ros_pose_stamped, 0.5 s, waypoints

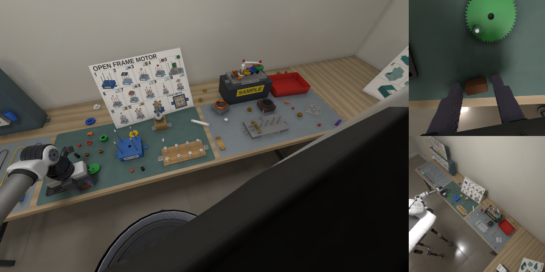R 689 235 21, 0 -1 -100, -6 -100 1, 38. Base. Head -30 52. Camera 235 -38 664, 53 -31 -79, -50 -86 0
pose: {position: {x: 0.6889, y: 0.2353, z: 0.0209}, orientation: {x: 1.000, y: -0.030, z: 0.002, w: 0.003}}
gripper: {position: 0.0380}
base: {forward: 0.0000, left: 0.0000, turn_left: 0.000}
head: {pan: -0.528, tilt: 0.909}

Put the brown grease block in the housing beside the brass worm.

pose: {position: {x: 0.6891, y: 0.2352, z: 0.0207}, orientation: {x: 1.000, y: -0.030, z: 0.002, w: 0.003}}
gripper: {position: 0.0000}
